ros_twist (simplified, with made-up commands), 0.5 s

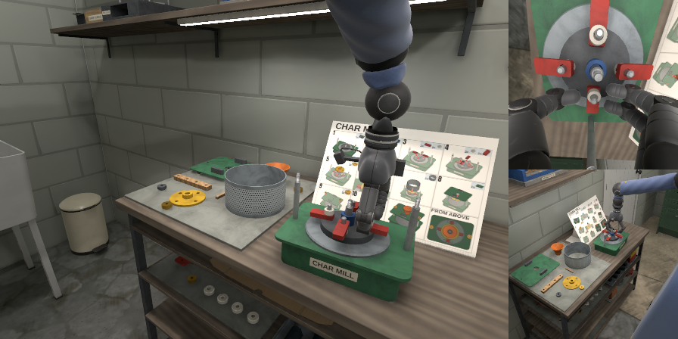R 895 -511 110, 4 1 -100, 94 33 4, 37, tips 0 -31 159, 15 29 160, -15 29 160. Base. Camera 351 -758 433, 61 71 -35, 76 -65 1

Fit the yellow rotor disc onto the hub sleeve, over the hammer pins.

twist: {linear: {x: -0.001, y: 0.002, z: 0.013}, angular: {x: 0.00, y: 0.00, z: 0.00}}
gripper: {position: 0.040}
thumb: {thumb_x: 0.000, thumb_y: 0.000, thumb_z: -0.002}
index: {index_x: 0.000, index_y: 0.000, index_z: 0.000}
middle: {middle_x: 0.000, middle_y: 0.000, middle_z: 0.000}
cmd_vel: {linear: {x: 0.000, y: 0.000}, angular: {z: 0.000}}
